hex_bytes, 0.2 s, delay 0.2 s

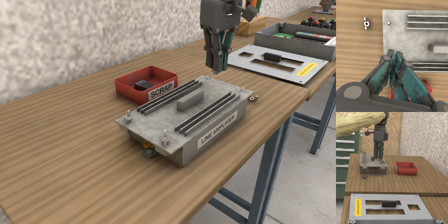R 117 236 619, 0 100 0, -85 0 -52, 3. Camera 352, -1 52 85, 100 1 0

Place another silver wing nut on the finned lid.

791802822800800800FFF
